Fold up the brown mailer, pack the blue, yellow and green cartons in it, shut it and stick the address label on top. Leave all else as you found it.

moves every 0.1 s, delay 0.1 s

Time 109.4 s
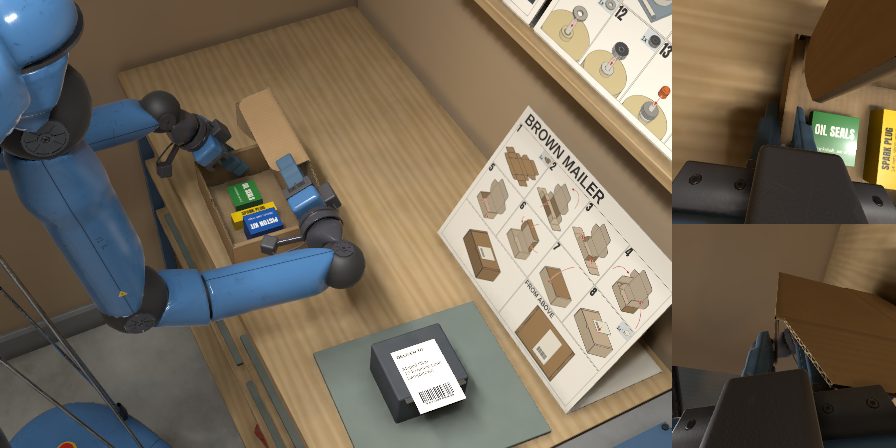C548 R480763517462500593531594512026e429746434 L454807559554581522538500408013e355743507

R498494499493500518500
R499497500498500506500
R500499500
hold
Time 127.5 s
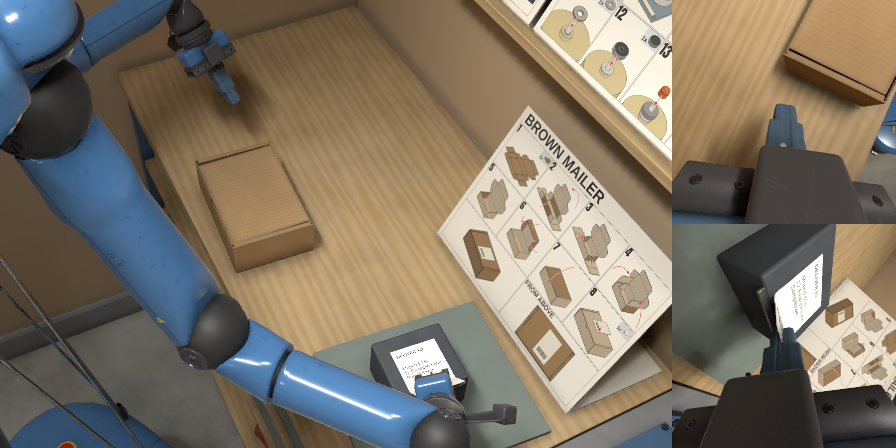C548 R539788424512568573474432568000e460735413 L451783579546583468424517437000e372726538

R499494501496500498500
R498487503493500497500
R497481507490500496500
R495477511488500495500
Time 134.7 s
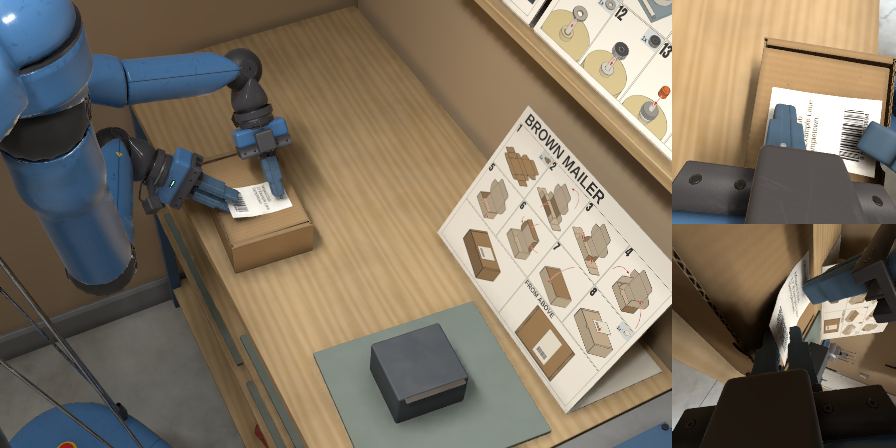C548 R455792522586550494550416520013e417744449 L474794528527581448407507464000e392719524

hold
R502501501
R502501502
hold
hold
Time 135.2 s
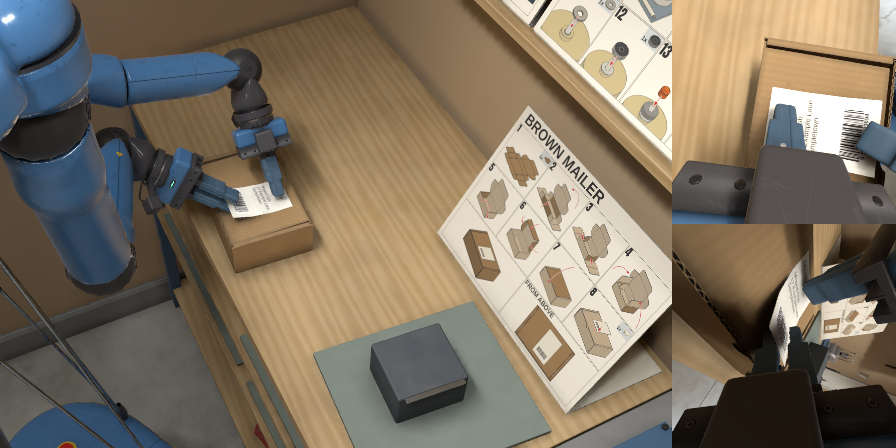C548 R455792522586550494550416520013e417744449 L474794528527581448407508464000e392719524

hold
R496498501
R491495501
R489493499
R491492494 L499506501
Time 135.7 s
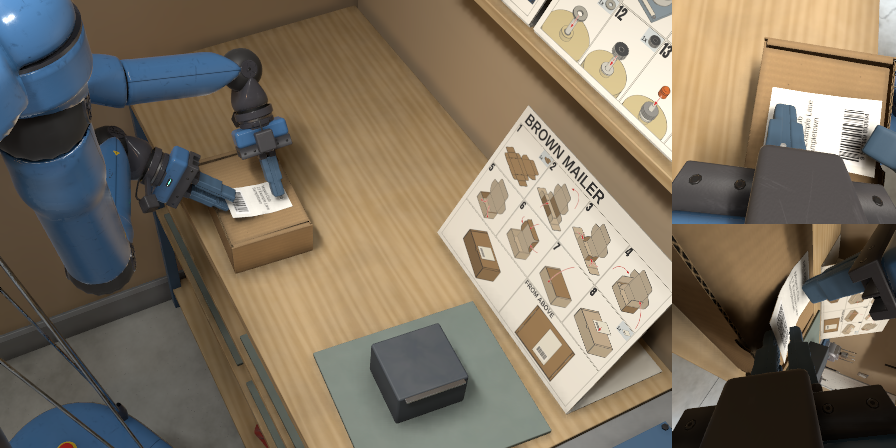C548 R453791522586550494550416520013e416744449 L474794528527581448407507464000e392719524

R498494478
R507496464500500501540
R515497456500499503540
R520496455501498506540 L499505501
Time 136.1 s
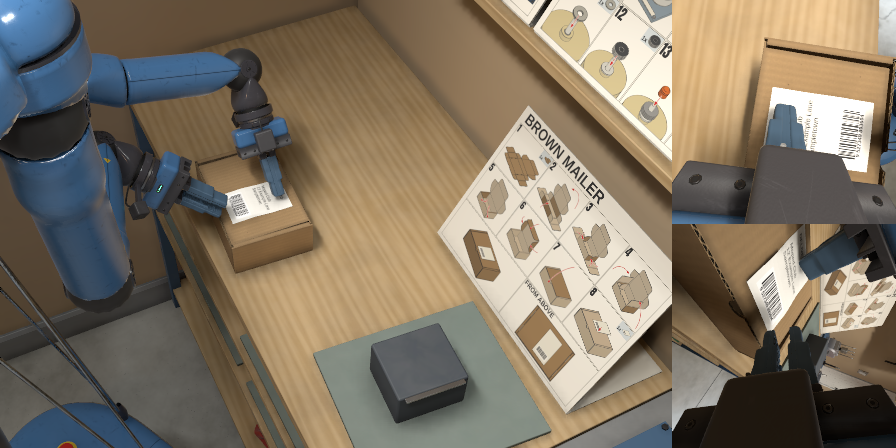C548 R451788513586551494551416520013e418746439 L474794528527581448407508464000e392719524

R523495458501497510540 L498498500
R526494461502496512540 L495492498
R526493461502495513540 L484491493
R522492463502495513540 L472497489
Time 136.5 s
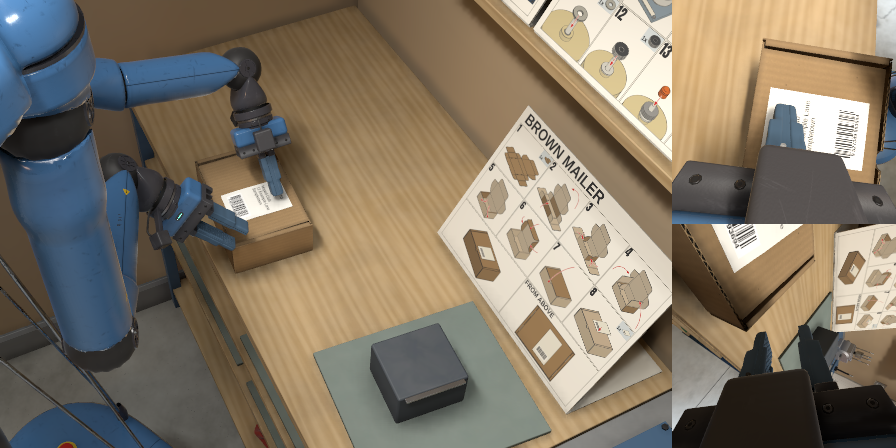C548 R461786494578563499561424521038e421745415 L473792527527582449407507463000e389722523

R512494477502497508540 L476507491
R503497492501499502528 L489513497
L498510501
hold
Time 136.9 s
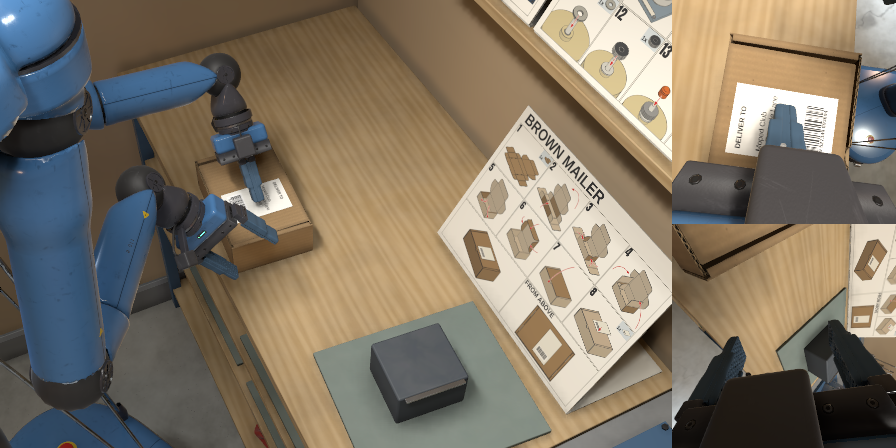C548 R467783483569572505570432522094e416742402 L465794524527582449407507463000e380730519

L500497501
L497491499
L485490493
L473497489
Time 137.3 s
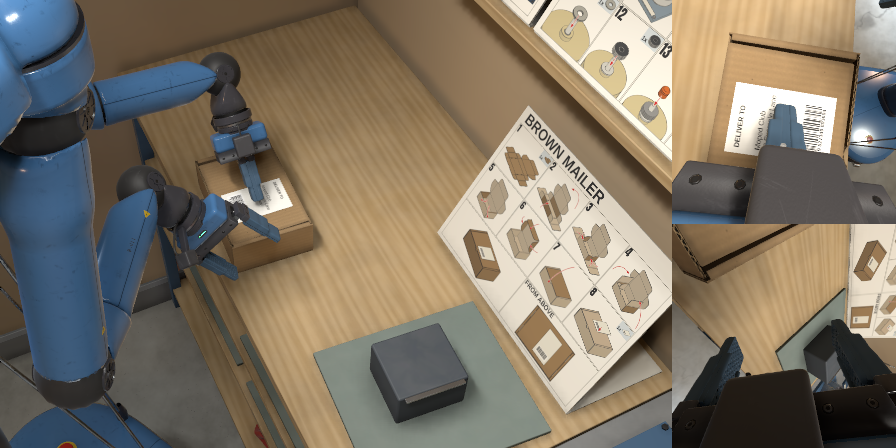C548 R468784484569572505569432522094e416742402 L465792524527582449407507463000e379731518

L478507492
L490513498
L498510500
hold
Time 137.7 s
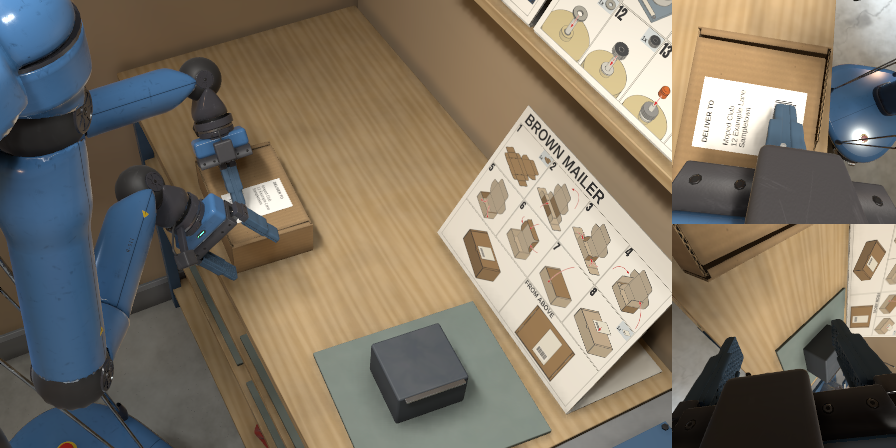C548 R467783484570572505569431522094e416742402 L457794521527582449407508463000e371736514

hold
hold
hold
R506497496 L500489509501498500540
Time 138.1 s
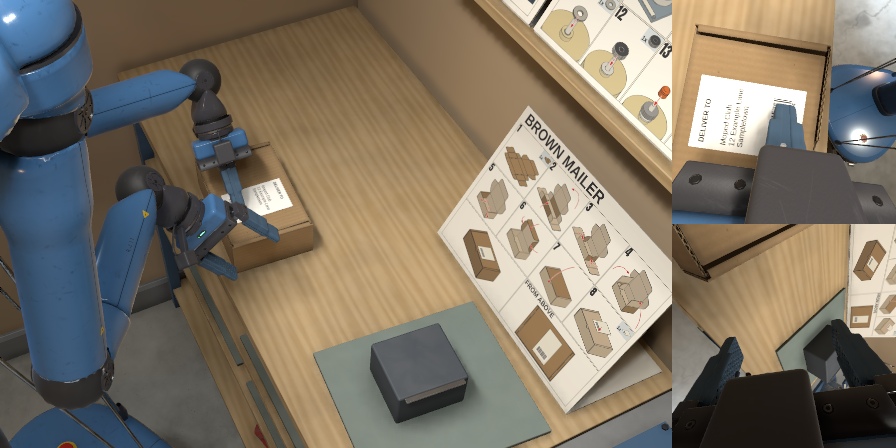C548 R467784484569572505569431522094e416742402 L457794521527581448407507463000e371736514

R511494492 L499475519501497500540
R512492491 L498478531501495499540
R512492491 L496489542502493498540
R512492491 L495495547502492498540
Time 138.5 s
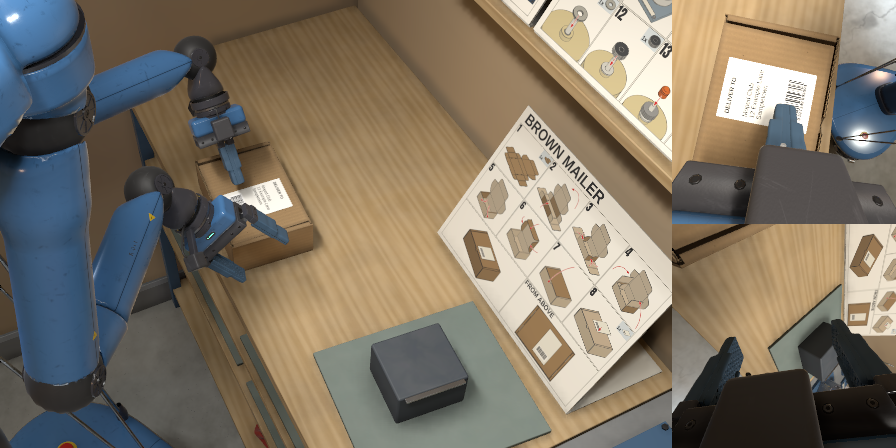C548 R472781481569572505570432522094e414741400 L456787531530582451410508458000e370736517

R511492490 L495495548502492498540
R511492491 L496496548503493499540
R512492491 L496496548503493499540
R513492490 L496495548502492498540
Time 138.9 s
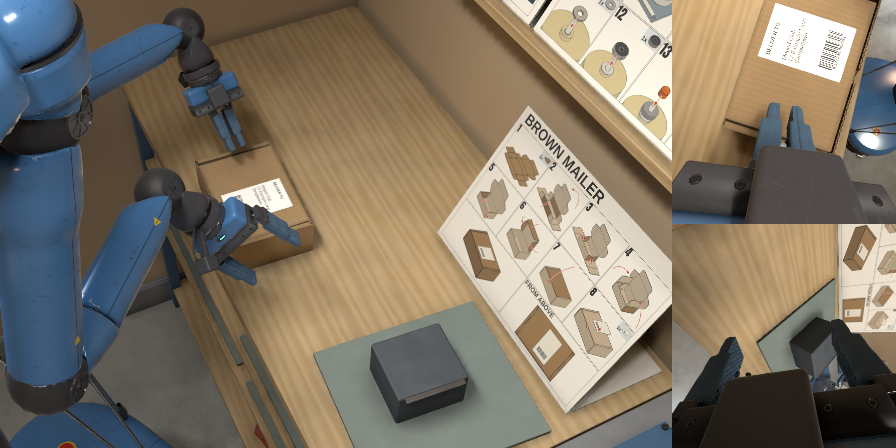C548 R477778477569572505569432522094e409740399 L454785553538583458415512448018e371733525

R512493490 L495495548502492498540
R511492490 L495495548503492499540
R510492491 L495496544503493499540
R507495495 L497497527
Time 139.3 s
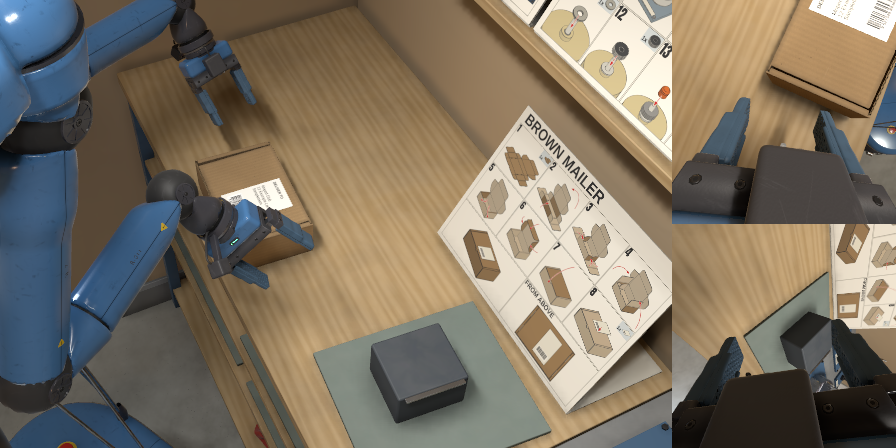C548 R482775472569572505570432523094e404740399 L452783574544583466422516439075e372728534

L499499509501498500500
hold
L500500499500500500500
hold
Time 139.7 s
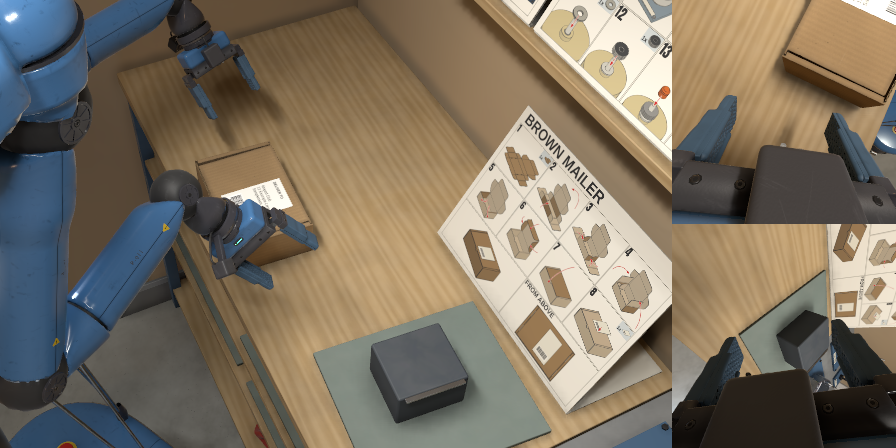C548 R483774472569572505569432522094e403740400 L452783578545583467424517437094e372726538

hold
L500500500
hold
R499500499
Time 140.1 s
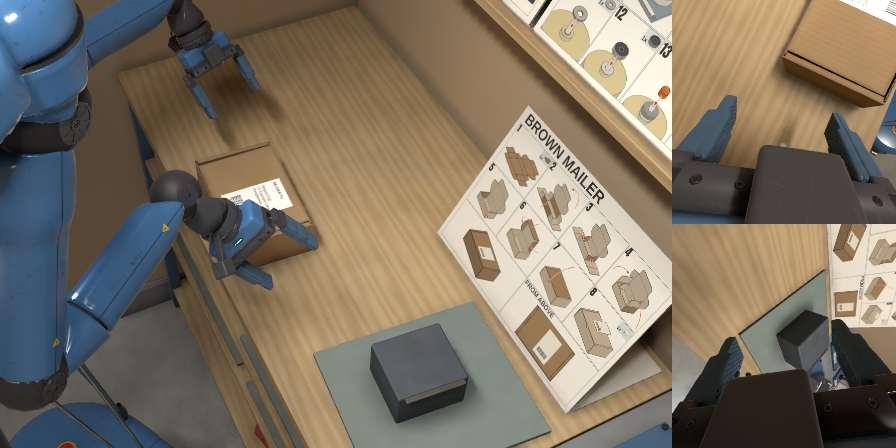C548 R483774472569572505569432522094e403740400 L451783578545583467424517437094e372726538

hold
hold
hold
hold
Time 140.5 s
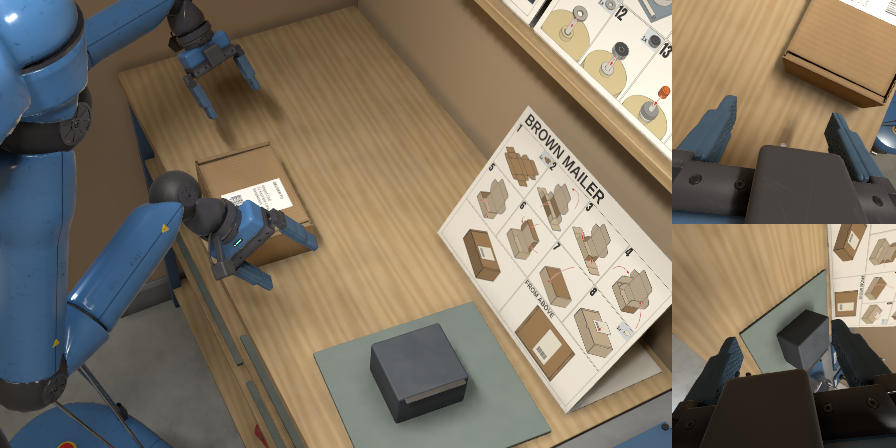C548 R483774471569572505569432522094e403739400 L452783578545583467424517437094e372726538

hold
hold
hold
hold
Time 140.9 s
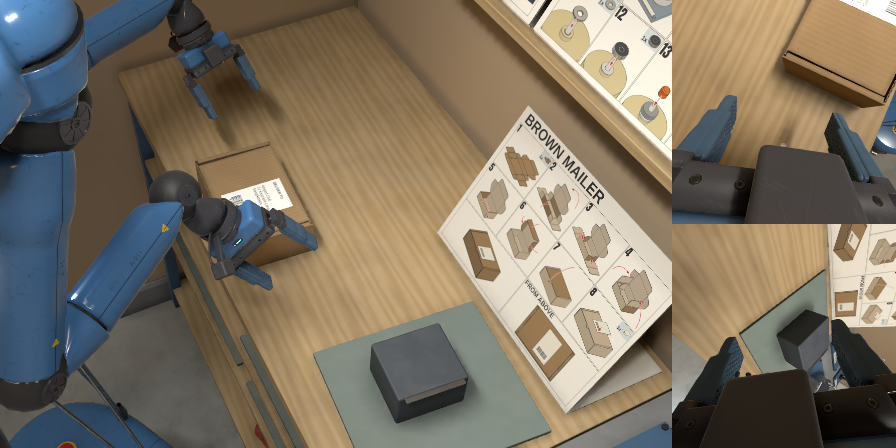C548 R483774471569572505569432522094e403739400 L452783578545583467424517437094e372726538

hold
hold
hold
hold
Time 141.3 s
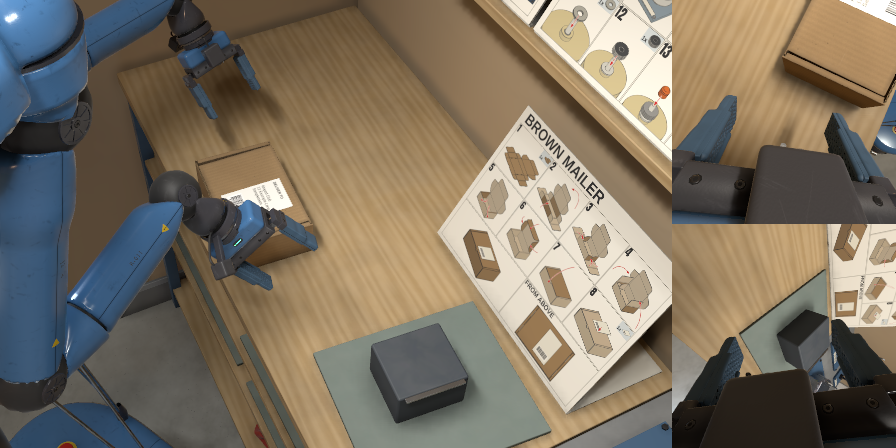C548 R483774471569572505569432522094e403739400 L452783578545583467424517437094e372726538

done
